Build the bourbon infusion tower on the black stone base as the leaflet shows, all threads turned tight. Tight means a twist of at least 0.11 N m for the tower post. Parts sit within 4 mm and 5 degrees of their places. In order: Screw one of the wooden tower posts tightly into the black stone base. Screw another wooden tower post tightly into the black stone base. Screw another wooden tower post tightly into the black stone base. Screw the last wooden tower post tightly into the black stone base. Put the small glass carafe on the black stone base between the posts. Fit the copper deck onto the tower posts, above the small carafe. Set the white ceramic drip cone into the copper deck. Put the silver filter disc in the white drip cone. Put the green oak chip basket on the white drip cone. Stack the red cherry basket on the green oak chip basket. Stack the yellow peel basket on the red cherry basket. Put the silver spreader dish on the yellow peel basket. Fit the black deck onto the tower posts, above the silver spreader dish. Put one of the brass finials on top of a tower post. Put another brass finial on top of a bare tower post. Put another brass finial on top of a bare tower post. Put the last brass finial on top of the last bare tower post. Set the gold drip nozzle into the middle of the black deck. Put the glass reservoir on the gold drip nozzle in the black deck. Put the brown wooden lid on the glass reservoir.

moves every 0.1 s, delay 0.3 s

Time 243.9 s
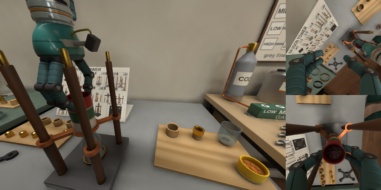C523 R456524307499600500483500401049t500467645i512533647m488533647e524459278 L436466348500600500549500413051t500535646i512466647m488467647e406433284 E507523

Rt500498500i500503500m500503500
Rt500497500i500504500m500504500
Rt500492500i500507500m500508500
Rt500493500 E490500
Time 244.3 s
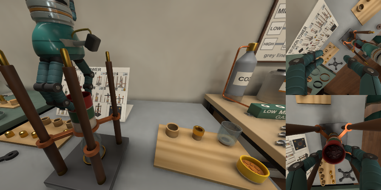C523 R456523307499600500483500401052t500465646i512535647m488534647e524459278 L436466348500600500549500413051t500535646i512466647m488467647e406433284 E507523

Rm500504500 E466500
E437500
E419500
E423500
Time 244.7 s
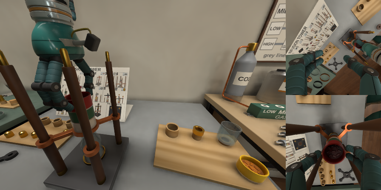C523 R455523307499600500484500401065t500459646i512540647m488541647e524459278 L435466347500600500550500413051t500535646i512466647m488467647e406433284 E507523

E447500
hold
hold
hold
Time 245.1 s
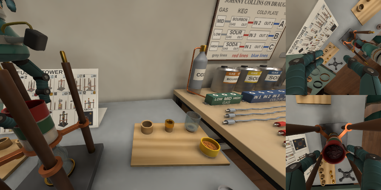C523 R435523292499600500513500401068t500457645i512542647m488542647e509459284 L404466325500600500572500431051t500535646i512466647m488467647e394433256 E490523

hold
hold
hold
R500490500
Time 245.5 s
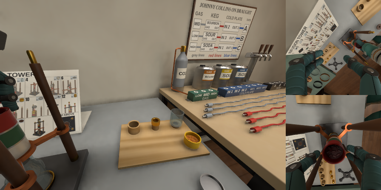C523 R429523286499600500522500403068t500457645i512542647m488542647e503459285 L395466316500600500579500438051t500535646i512466647m488467647e392433246 E485523

R500478500
R501463500
R502452501
R506445504
R510444508
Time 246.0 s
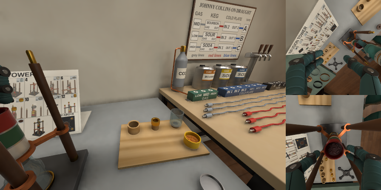C523 R429517286499600500523500403068t500457645i512542647m488542647e504457285 L395466316500600500579500438051t500535646i512466647m488467647e392433246 E485523

R517452513500501499500
R525464519500503499500
R536483523500504500500
R545500524500504500500
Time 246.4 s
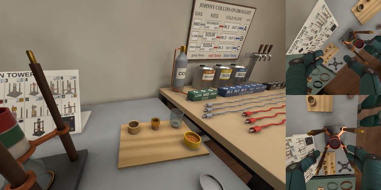C523 R432493289499600500522501403068t500457645i512542647m488542647e506445284 L395466316500600500579500438051t500535646i512466647m488467647e392433246 E485523

R550516522500505500500
R551524519500507500500
R550530516500508499500
R549532514499507499500
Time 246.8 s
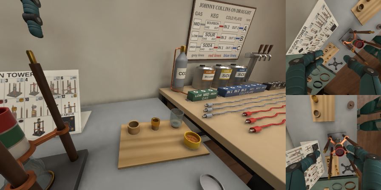C523 R449488298499600501517501401068t500457645i512542647m488542647e520440292 L395467316500600500579500438051t500535646i512466647m488467647e392433246 E485523

R548534514499507500500
R548534514500508500500
R548534512500508499500
R548534511500508499500
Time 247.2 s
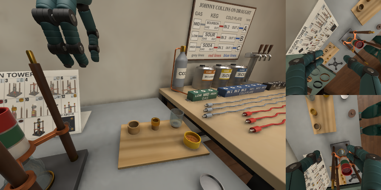C523 R468500303500600500507500400068t500457645i512542647m488542647e542445302 L395466316500600500579500438051t500535646i512466647m488467647e392433246 E485523

R548535511500508500500
R548536511500508500500
R548536511500508500500
R548536510500507500500e541512491
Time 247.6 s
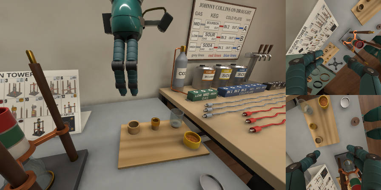C523 R492517309500600501494501400068t500457645i512542647m488542647e563452305 L395466316500600500579500438051t500535646i512466647m488467647e392433246 E485523

R547536509500507500500
R547537509499506500500
R546538509499506500500
R545539509500505500500
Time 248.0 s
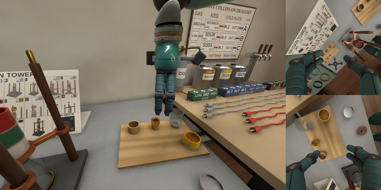C523 R513533313500600500482500402068t500457645i512542647m488542647e582459302 L395466316500600500579500438051t500535646i512466647m488467647e392433246 E485523

R541539508501503499500
R536538507500502499500
R524532505500501500500
R514525503
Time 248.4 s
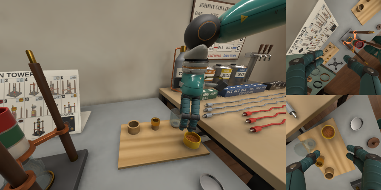C523 R533549317500600500474500403068t500457645i512542647m488542647e598465296 L395466316500600500579500438051t500535646i512466647m488467647e392433246 E485523

R506513501
hold
R500500500
hold
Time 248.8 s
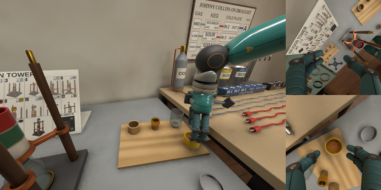C523 R542562319500600500473500404068t500457645i512542647m488542647e603471293 L395466316500600500579500438051t500535646i512466647m488467647e392433246 E485523

R499502500
R500509499e496501502
R500516499
R500520500
R501520499
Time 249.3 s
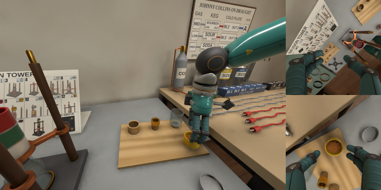C523 R542563319500600500473500404068t500457645i512542647m488542647e603472293 L395466316500600500579500438051t500535646i512466647m488467647e392433246 E485523

R500512499
hold
hold
hold
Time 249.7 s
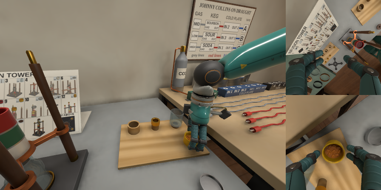C523 R542571318500600500473500404068t500457645i512542647m488542647e602475294 L395467316500600500579500438051t500535646i512466647m488467647e392433246 E485523

R501500501t500504500i500496500m500496500
R501499501t500505500i500495500m500495500
Rt500505500i500495500m500495500
Rt500505500i500495500m500495500
Rt500505500i500495500m500495500
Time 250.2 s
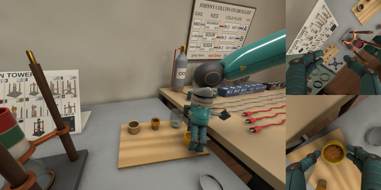C523 R543571318500600500473500404064t500459645i512540647m488540647e601476294 L395466316500600500579500438051t500535646i512466647m488467647e392433246 E485523

Rt500505500i500495500m500495500
Rt500505500i500495500m500495500
Rt500501500i500499500m500494500
Rt500503499i500497499m500497499
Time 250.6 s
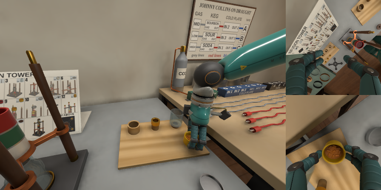C523 R543571318500600500473500404053t500465646i512535647m488534647e602476294 L395467316500600500579500438051t500535646i512466647m488467647e392433246 E485523

Rt500508499i500494499m500495499
Rt500513497i500491498m500493498
Rm500492498
Rt500512497i500490498m500491498
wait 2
E509500
E532500
E560500
E579500
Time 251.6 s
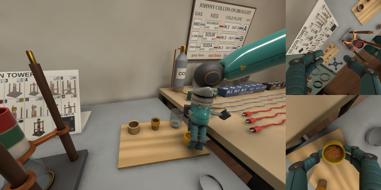C523 R543571318500600500473500404048t500467645i512533646m488532647e602476294 L395466316500600500579500438051t500535646i512466647m488467647e392433246 E485523

E577500
E554500
hold
hold
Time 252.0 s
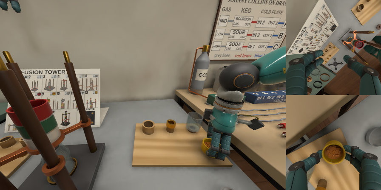C523 R559571307500600500454500411048t500467645i512533646m488532647e612476271 L414466334500600500565500424051t500535646i512466647m488467647e397433266 E496523

hold
hold
hold
hold
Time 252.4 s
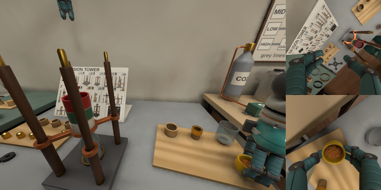C523 R572571294500600500439500421048t500467645i512533646m488532647e618476249 L434466347500600500550500413051t500535646i512466647m488467647e405433283 E507523

R500490500
R499478500
R492465502500499500500
R483457502499498500500
R472453503500497500500
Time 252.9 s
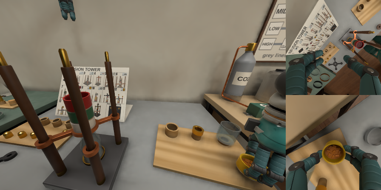C523 R573568294500600500439500421048t500467645i512533646m488532647e618475248 L435467347500600500549500413051t500535646i512466647m488467647e406433284 E507523

R464455503500496500500
R459458504500495500500e481482522
R456461505500495500500
R454464505499495500500
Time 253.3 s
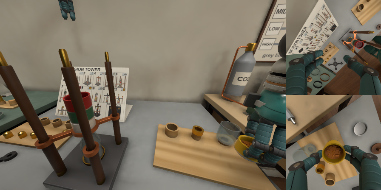C523 R564550295500600500441500419048t500467645i512533646m488532647e618467249 L435466347500600500549500413051t500535646i512466647m488467647e406433284 E507523

R452465505499494500500
R452465505500494500500
R452466505500494500500
R451466504500494500500
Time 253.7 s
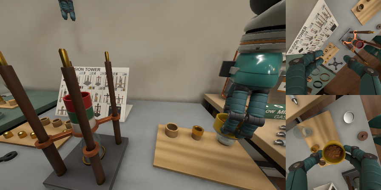C523 R545533297500600500448500415048t500467645i512533646m488532647e609461259 L435466347500600500549500413051t500535646i512466647m488467647e406433284 E507523

R452465504500493500500e461481520
R452465504500493500500e459480517
R453465503500494500500
R453464503500494500500
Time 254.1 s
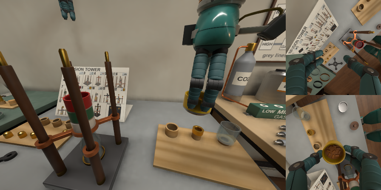C523 R524519299500600500456500410048t500467645i512533646m488532647e593455270 L435466347500600500549500413051t500535646i512466647m488467647e406433284 E507523

R453464503500493500500
R453465503500493501500
R452466503500494501500
R450470503500494500500
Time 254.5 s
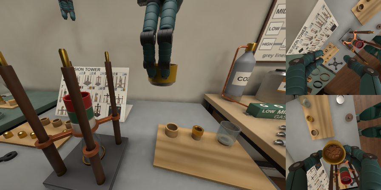C523 R503503301501600500465500406048t500467645i512533646m488532647e575447277 L435466347500600500549500413051t500535646i512466647m488467647e406433284 E507523

R448475504500494500500
R447486505500495500500
R447499506500496500500
R454517506501496500500
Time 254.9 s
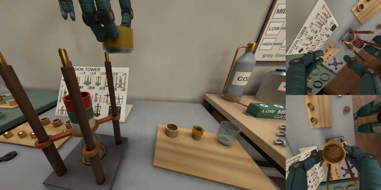C523 R482489303500600499475499403048t500467645i512533646m488532647e553440278 L435466347500600500549500413051t500535646i512466647m488467647e406433284 E507523

R465533506501496500500
R478544505501497501500
R488547503501498501500
R496540501
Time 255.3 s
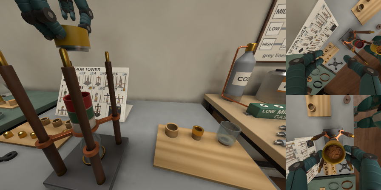C523 R461491306501600499481500402048t500467645i512533646m488532647e529441275 L435466347500600500549500413051t500535646i512466647m488467647e406433284 E507523

R499527500
R500514500
hold
hold
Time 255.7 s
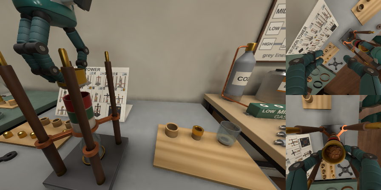C523 R456509307500600500484500401048t500467645i512533646m488532647e523451276 L435466347500600500549500413051t500535646i512466647m488467647e406433284 E507523

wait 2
R500501501500500501500
R500503501
R500504500
R500504500
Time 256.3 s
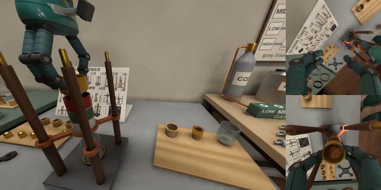C523 R456512307500600500484500401048t500467645i512533646m488532647e523453277 L435466347500600500549500413051t500535646i512466647m488467647e406433284 E507523

R500505500
R500505500
R500505500
R500503500
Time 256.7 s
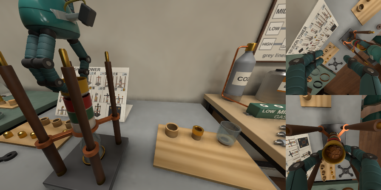C523 R456513307499600500484500401048t500467645i512533646m488532647e524453277 L435466347500600500549500413051t500535646i512466647m488467647e406433284 E507523

hold
hold
Rt500508499i500494499m500494499
Rt500502500i500499500m500499500
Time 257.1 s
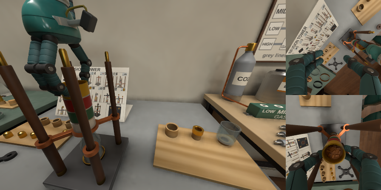C523 R456515307499600500484500401048t500467645i512533646m488532647e524455277 L435466347500600500549500413051t500535646i512466647m488467647e406433284 E507523

Rt500499500i500501500m500501500
Rt500498500i500502500m500502500
Rt500497500i500503500m500503500
Rt500495500i500505500m500506500
Rt500492500i500507500m500508500
Rm500506500 E488500
E461500
E428500
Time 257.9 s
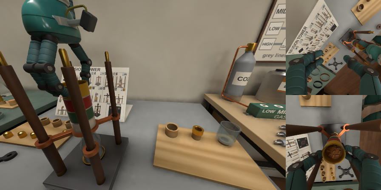C523 R456515307499600500484500401056t500463646i512537647m488536647e524455277 L435466347500600500549500413051t500535646i512466647m488467647e406433284 E507523

E401500
E390500
E398500
E425500
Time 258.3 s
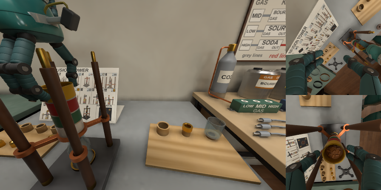C523 R449515303499600500492500400067t500457646i512542647m488541647e520455280 L425466342500600500557500418051t500535646i512466647m488467647e401433276 E502523

hold
hold
hold
hold
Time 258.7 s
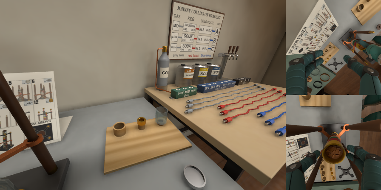C523 R420515273499600500539500408068t500457646i512542647m488542647e494455285 L381466296500600500588500453051t500535646i512466647m488467647e390433227 E475523

hold
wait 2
R500490500
R500478500
R501464501
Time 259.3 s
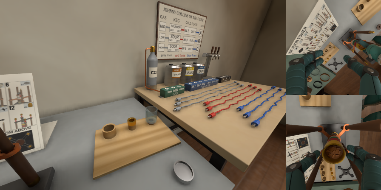C523 R417515269499600500545500411068t500457646i512542647m488542647e490455285 L377466289500600500591500459051t500535646i512466647m488467647e391433220 E471523

R504454502
R511449506
R519453511
R528467518
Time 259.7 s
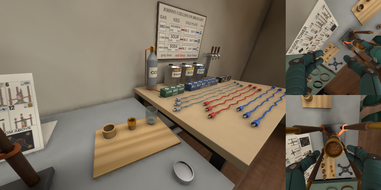C523 R418506269499600500545500411068t500457646i512542647m488542647e491450284 L377466289500600500591500459051t500535646i512466647m488467647e391433220 E471523

R536484522
R543503526
R546516528500502499500
R546525528500503499500
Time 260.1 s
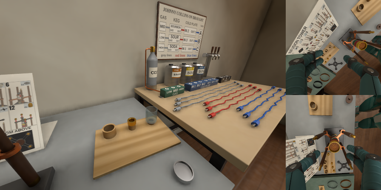C523 R425487273499600500545500411068t500457646i512542647m488542647e498439289 L377466289500600500591500459051t500535646i512466647m488467647e391433221 E471523

R544530525500503500500
R541535523500503500500
R539538521500504499500
R536542518500504499500
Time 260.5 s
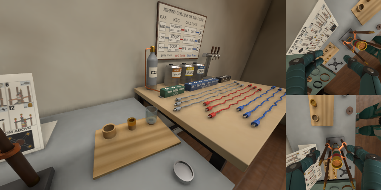C523 R445493284499600500543500410068t500457646i512542647m488542647e516441305 L377466289500600500591500459051t500535646i512466647m488467647e391433220 E471523

R533545515500504500500
R534546513500504500500
R536546510500504500500
R539543507500503500500
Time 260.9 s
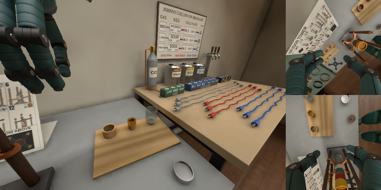C523 R462509293499600500538500407068t500457646i512542647m488542647e533449315 L377466289500600500591500459051t500535646i512466647m488467647e391433220 E471523

R542541505500502500500
R544538502
R546537500
R548535499
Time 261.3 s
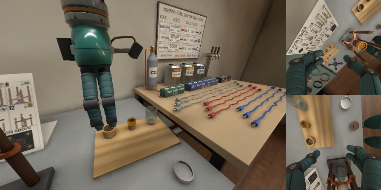C523 R478529297499600500533500406068t500457646i512542647m488542647e548459320 L377466289500600500591500459051t500535646i512466647m488467647e391433220 E471523

R549534498
R548533497e541510493
R547535497e539510491
R542536497e535512490
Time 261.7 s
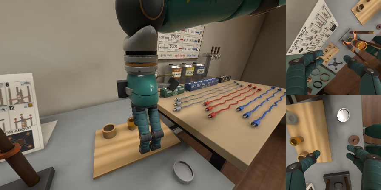C523 R498545297499600500532500405068t500457646i512542647m488542647e566467321 L377466289500600500591500459051t500535646i512466647m488467647e391433220 E471523

R536536497
R525530498
R514523499
R505513500
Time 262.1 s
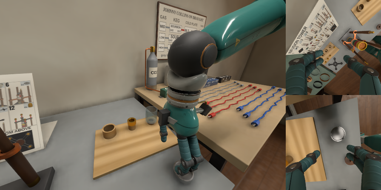C523 R518561296500600500532500405068t500457646i512542647m488542647e582472317 L377467289500600500591500459051t500535646i512466647m488467647e391433220 E471523

hold
hold
hold
R501507499
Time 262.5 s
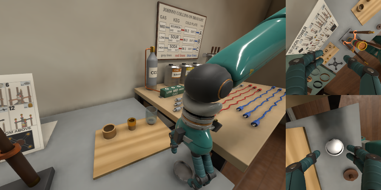C523 R526571295500600500532500405068t500457646i512542647m488542647e588477315 L377467289500600500591500459051t500535646i512466647m488467647e391433220 E471523

R502514499
R501517499
R500515500
R500509500
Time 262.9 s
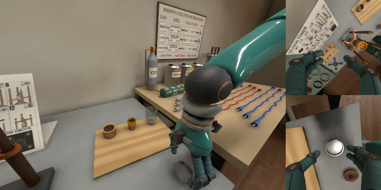C523 R526572295500600500532500405068t500457646i512542647m488542647e588478315 L377467289500600500591500459051t500535646i512466647m488467647e391433220 E471523

hold
hold
R500500500
Rt500504500i500496500m500496500
